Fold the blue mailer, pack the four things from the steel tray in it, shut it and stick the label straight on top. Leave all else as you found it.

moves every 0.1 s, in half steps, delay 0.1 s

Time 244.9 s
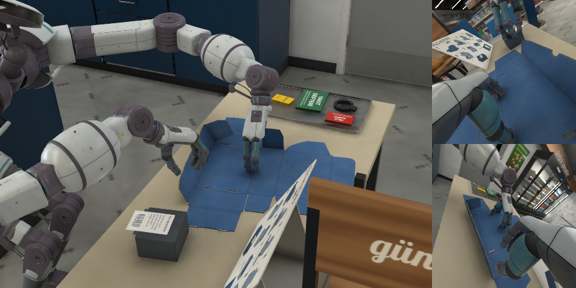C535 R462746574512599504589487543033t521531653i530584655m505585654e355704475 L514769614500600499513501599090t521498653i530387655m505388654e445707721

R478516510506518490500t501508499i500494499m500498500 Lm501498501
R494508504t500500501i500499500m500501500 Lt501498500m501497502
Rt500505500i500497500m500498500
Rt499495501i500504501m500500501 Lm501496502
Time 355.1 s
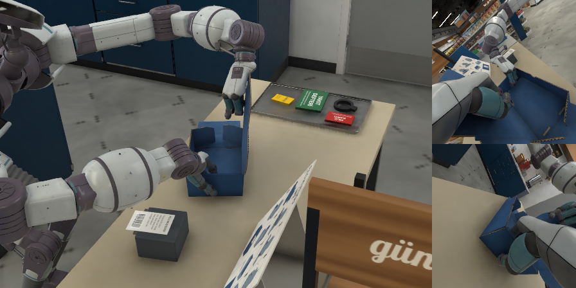C535 R482769575544590503501495600003t522546651i530569654m506570653e370706483 L503734619511599496530500595000t547423630i529446577m508450581e442701730

Lt500497499i501501500
Ri502481492m500488495
R504514500
Lt499498499
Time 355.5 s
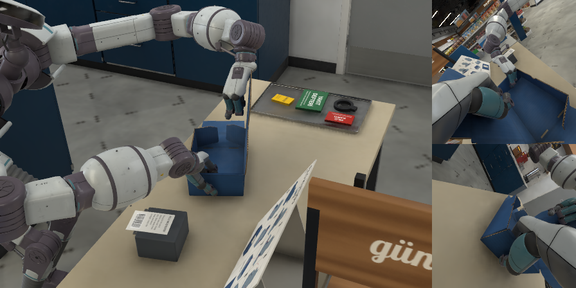C535 R482769576544590501507496600003t519546651i526569653m506570654e370704483 L503734619510599497530500595000t548423631i530447577m508450581e442701730

hold
Lt499497498i500501501
Rt511534484i501480491m501488494 Lt498504505i499508514m500501505
Lt495526519i500502548m500499528
Lt486560526i501467573m499468563
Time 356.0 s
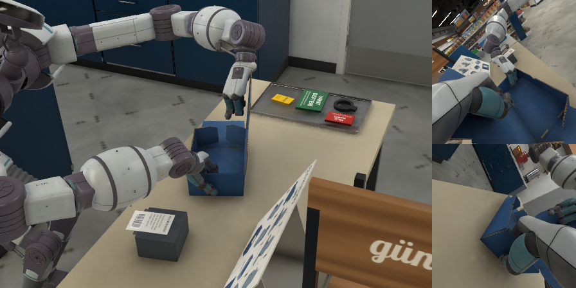C535 R482769576544590501507495600003t520546651i528569654m505570654e370704483 L503734619510599497530500595000t548424632i530449579m508451582e442701730

Lt484568516i503424564m498428565
Lt478557501i500423531m498431542
Rt512535483 Lt485536494i499453501m499456511
Li498485497m500478500
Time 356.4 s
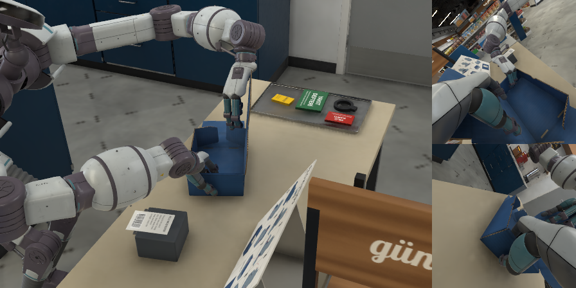C535 R482769576544590501507495600003t520546651i528569654m506570654e370704483 L503734619510599497530500595086t531496657i532387656m506392654e442701730

Lt496507498i499494499
Lt498503499
Lt498502499i500500501
Lt498502499i500500501m500499500
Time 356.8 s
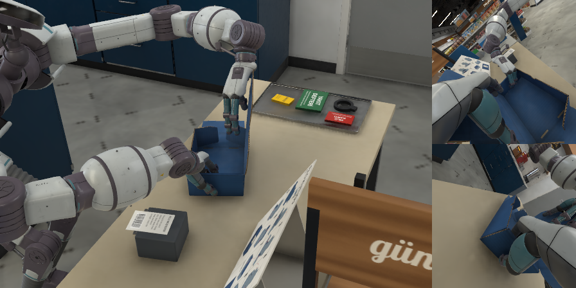C535 R482769576544590501507495600003t520546651i528569654m506570654e370704483 L503734619510599497530500595119t523513652i530370653m506371654e442701730

hold
Lt498502499
hold
Lt498501500
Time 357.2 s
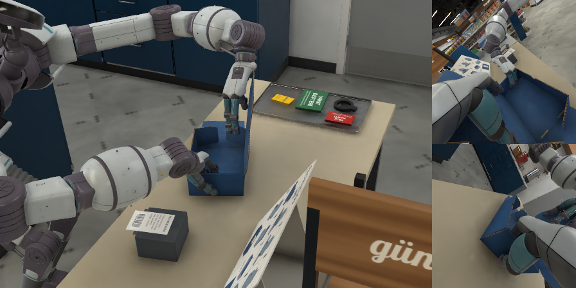C535 R482769576544590501507495600003t520546651i528569654m506570654e370704483 L503734619510599497530500595119t522514651i529372654m506370655e442701730

hold
Rt513535483
hold
Lt498500499
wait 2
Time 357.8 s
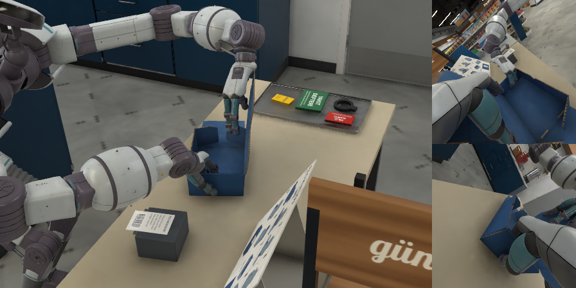C535 R482769576544590501507496600003t521546651i528569654m506570654e370704483 L503734619510599497530500595119t521514652i529372654m506370655e442701730

hold
Lt499498500
hold
Rt514535483i501480492 Lt500496501
Lt500496501
Lt501497501
R500516500 Lt501501501
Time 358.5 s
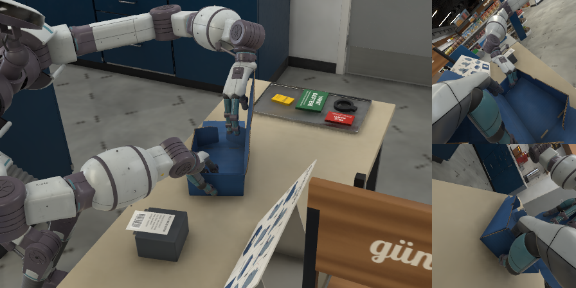C535 R482769576544590501507495600003t521546651i530569654m506570654e370704483 L503734619510599497530500595119t521511651i529372654m506370655e442701730

Ri498479491 Lt500503500
Lt500503500
Lt500502499
Rt514536482i501481491m501487494 Lt500502499
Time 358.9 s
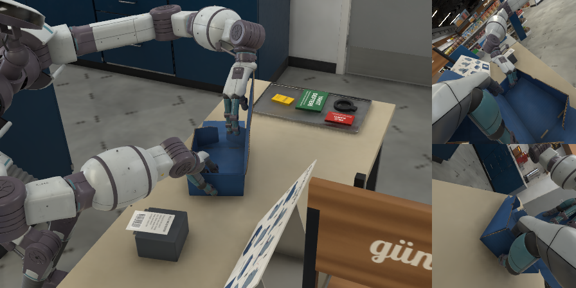C535 R482769576544590501507495600003t521546651i528569654m506570654e370704483 L503734619510599497530500595119t522512652i529372654m506370655e442701730

Lt500501500
hold
Ri498479491 Lt499500500
hold
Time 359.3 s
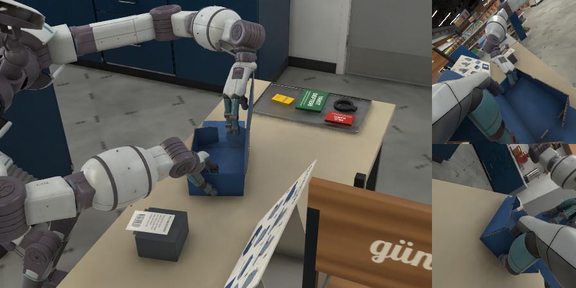C535 R482769576544590501507495600003t522546651i531569654m506570654e370704483 L503734619510599497530500595119t522514652i529372654m506370655e442701730

hold
Rt515536482i502481492
hold
hold
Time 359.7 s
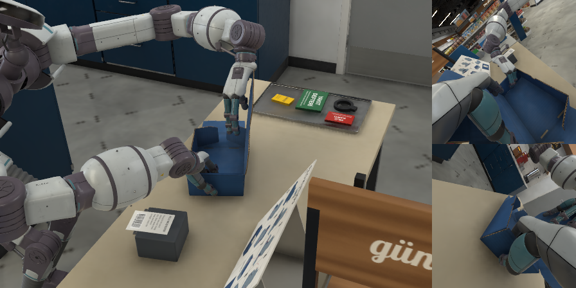C535 R482769576544590501507496600003t521546651i528569654m506570654e370704483 L503734619510599497530500595119t522514652i529372654m506370655e442701730

hold
Ri499480491
hold
hold
Rt515536482i501481492
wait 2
Lt499500499
hold
Lt499499499
Lt499500500
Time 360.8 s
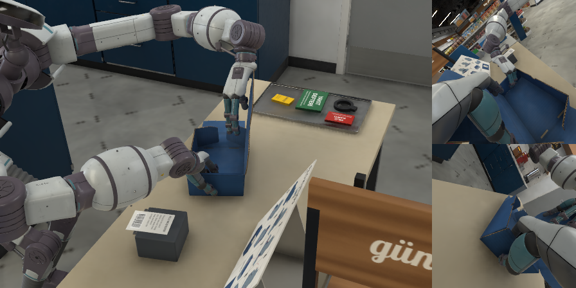C535 R482769576544590501507496600003t522546651i528569654m506570654e370704483 L503734619510599497530500595119t522513651i529372654m506370655e442701730

hold
hold
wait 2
Lt500499501
Rt516536481m501487493 Lt500498501
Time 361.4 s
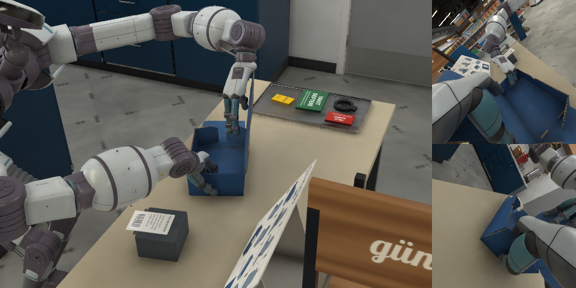C535 R482769576544590501507496600003t522546651i528569654m506570654e370704483 L503734619510599497530500595119t522513651i529372654m506370655e442701730

hold
Lt500499500
Lt500502500
hold
Lt500502500
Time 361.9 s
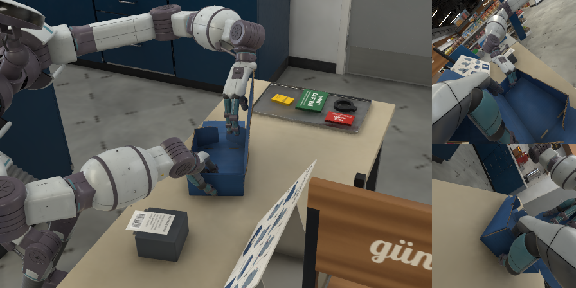C535 R482769576544590501507496600003t522547651i528569654m507570654e370704483 L503734619510599497530500595119t522512652i529372654m506370655e442701730

Lt499502500
L502502502t499496501i500501500m500501500
L494510528496496504500t499492501i500504500m500504500
L484518562490490506500t500491501i500507500m500508500
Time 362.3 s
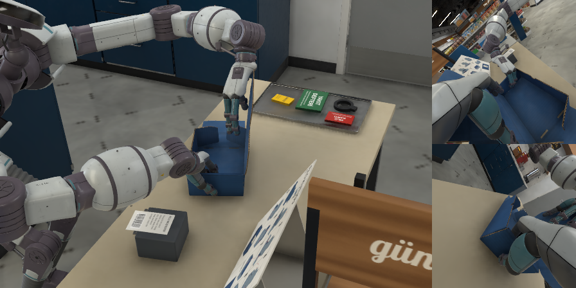C535 R482769576544590501507496600003t522547651i528569654m507570654e370705483 L503734619510599497530500595118t522512652i529375655m506370654e442701730

L477526588486484508500i501506499m500510500e457530600
L475524594484484508500t500495500i501505498m500510500e447528606
L475524592486484510500t500496500i500500499m500505500e443528600
L475526590486484510500t500499500i500499500m499500500e439528596
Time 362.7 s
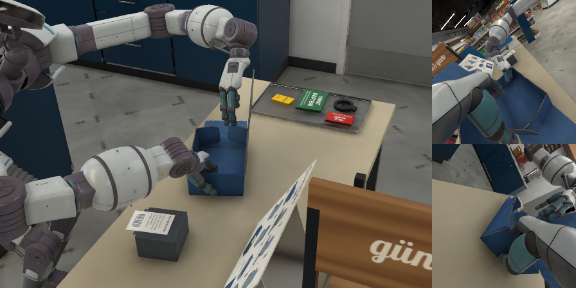C535 R482769576544590501507496600003t522547651i528570654m507570654e370705483 L498738636506599488520510597099t522502653i530384654m506382654e434706747

L475528590486484510500t500495501i500504501m500501500
L475526592486484510500t500499500i500501500m500501500
L475524592486484510500t500497500i500501500m500501500
Rt516535482m500486493 L475526588486486510500t500493500i500503500m500502500e426516576
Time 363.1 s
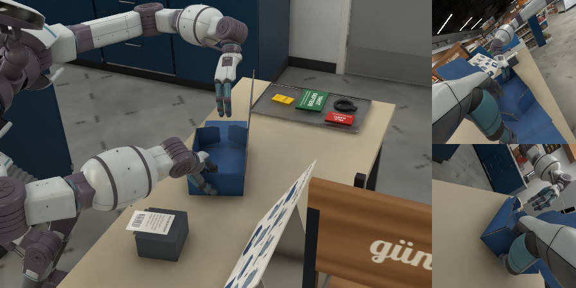C535 R482769576544590501507495600003t522547651i528570654m507570654e370705483 L493743654502598479508521598095t522499654i530385655m506383654e421712766

L482518560490490506500t500501500i500500499m500501500
L494510526i500499500
Li500498500
hold
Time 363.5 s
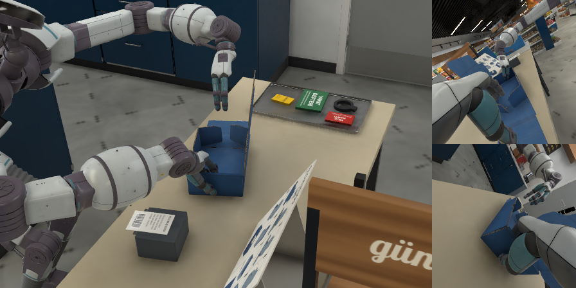C535 R482769576544590501507496600003t522547651i528570654m506570654e370705483 L489746664500596473501527596094t522499654i530384655m506384654e411714777

hold
R502516498500502500500 L510544500500504502500t500499500i500502500m500503500
L516586498500508502500t500495500i500506500m500506500
L518604484500508502500t500492500i500509500m500509500e518536478
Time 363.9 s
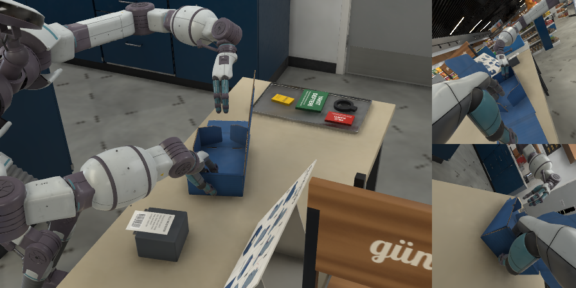C535 R482769576544590501507495600003t522547651i528570654m506570654e370705483 L490750664499596474503526596093t522499654i530385655m506385654e411715777

L516584466500506500500t500489500i500510500m500511500
L506548444t500490500i500510500m500511500
L498520428502502498500t500490500i500511500m500511500
L494500418t500491500i500511500m500511500e532502464
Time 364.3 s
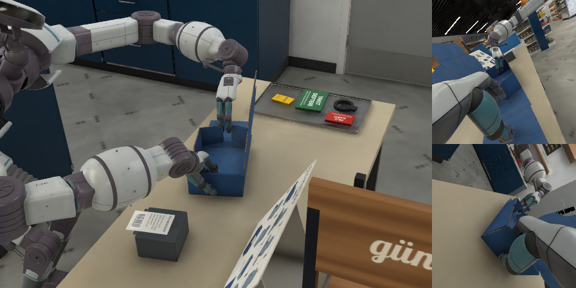C535 R482769576544590501507495600003t523547651i528570654m506570653e370705483 L492765656498596474506527596068t522487654i530398655m506399655e416722771

L494500422t500491500i500511500m500511500e532498464
L498500450t500491500i500511500m500511500e520496478
L500502488498500500500t500491500i500505500m500505500
L506498542488500502500t500490500i500505500m500505500
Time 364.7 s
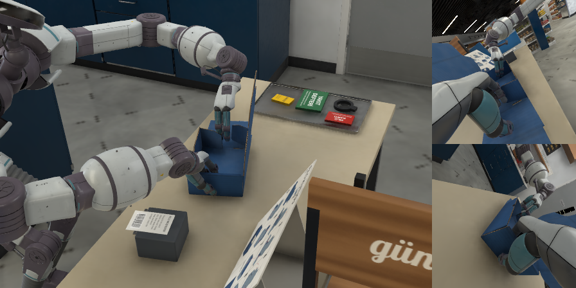C535 R482769576544590501507495600003t523547651i528570654m506570653e370705483 L491764644498597475507525596043t522476654i530412655m506412655e422722764

R502516500 L512496584476500502500t500497499i500504499
L517492610470498502500t501486496i500513497m500508498e440524558
L519490612470500502500t499499500i500502500m500502500e444518552
L521484610470500502500t500497500i500501500m500501500e452516542
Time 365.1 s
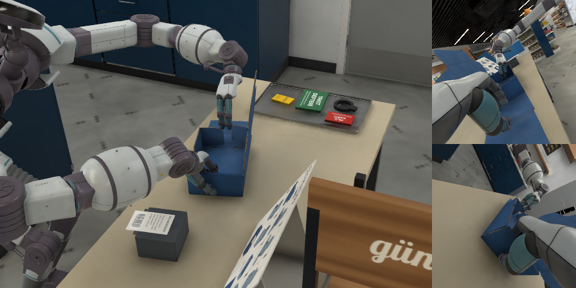C535 R482769576544590501507496600003t523547651i528570654m506570653e370705483 L493762659497592460506540591025t522465652i530421653m506418654e414726772

L521486602470500504500t501489498i500505499m500504499e460516532
L514492566480500502500t500501501i500497501m500499501
L508500528i500496501
L502502500m500496501
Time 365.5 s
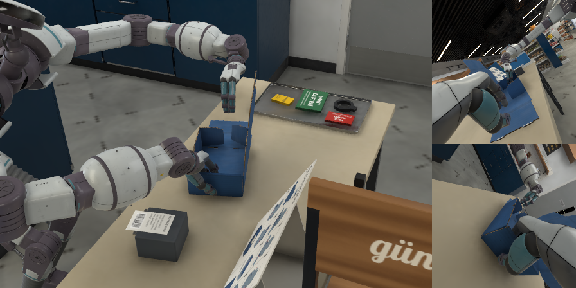C535 R482769576544590501507496600003t523547651i528570654m506570653e370705483 L496759675497584445506555583021t522462652i530421654m506419654e406728779

hold
hold
hold
hold
L500502500
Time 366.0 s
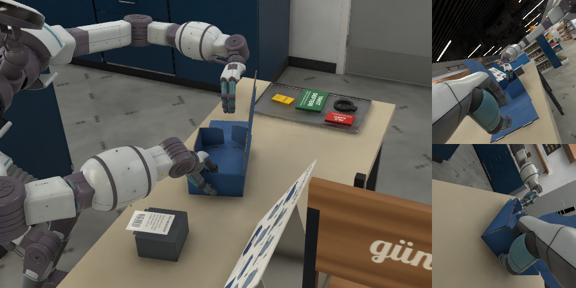C535 R482769576544590501507495600003t523547651i528570654m506570653e370705483 L496759675496584446506555584030t522467654i530417654m506416655e406728779

hold
hold
hold
L516510464508500498500
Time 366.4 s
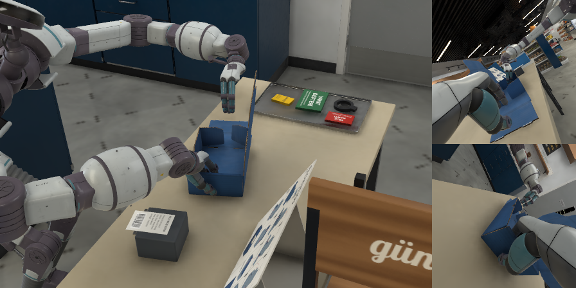C535 R482769576544590501507495600003t523547651i528570654m506570653e370705483 L495759675496584446506554584030t522467654i530417654m506416655e406728779

L530518428516502492500
L535522404520502490500
L533518410520500490500e556490448
L518512418516500492500e544484458
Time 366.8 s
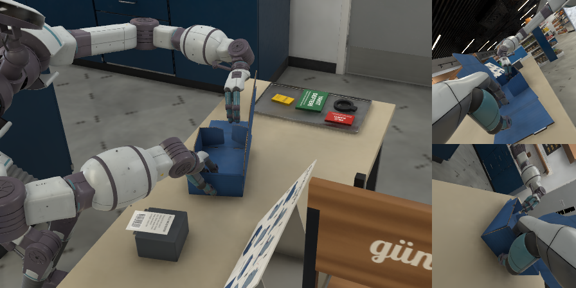C535 R482769576544590501507495600003t523547651i528570654m506570653e370704483 L501763662500589454509546589030t522467654i530417654m506416655e413729772

L504504426512500494500
L494502430510500496500
L490500432508498498500
L488500432506498500500e524490474
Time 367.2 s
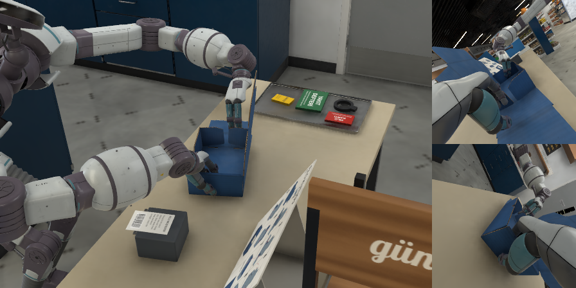C535 R482769576544590501507496600003t523547651i528570654m506570653e370705483 L501763648503593462511537592030t522467654i530417654m506416655e421727764

L488500438506500500500e522486476
L494500460e516492482
L500502490
L500500536494500500500
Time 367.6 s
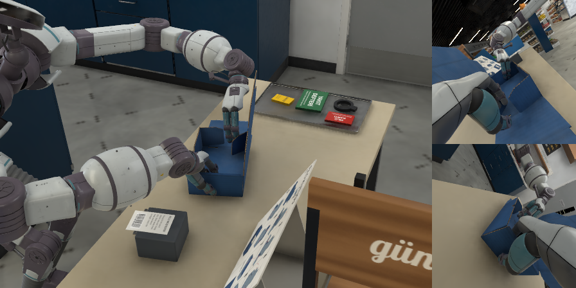C535 R482769576544590501507495600003t523547651i528570654m506570653e370705483 L499763638503594465510534593030t522467654i530417654m506417654e425725759

L498496572490500500500
L499496594486500502500e452510554
L499494594484500506500e454508550
L501494594484500508500e456510544
